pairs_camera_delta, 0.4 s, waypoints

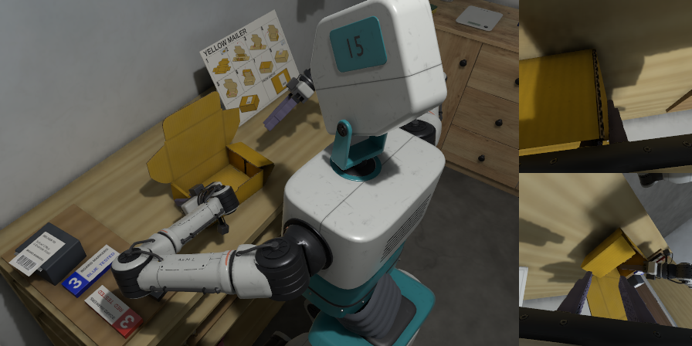R 29 -153 1386, -69 71 16, 6 27 -96, 54. L -235 85 1332, -57 6 82, -69 50 -52, 9. Base. Camera 1025, 0 -71 -70

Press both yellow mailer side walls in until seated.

R: position x=-35 y=+1 z=+18 rotation rx=-18.9 ry=+23.1 rz=+10.2 grip=+61 | L: position x=+1 y=+5 z=+4 rotation rx=-0.4 ry=+0.1 rz=-0.1 grip=-9 | base forward=+0 left=+0 turn_left=+0.0
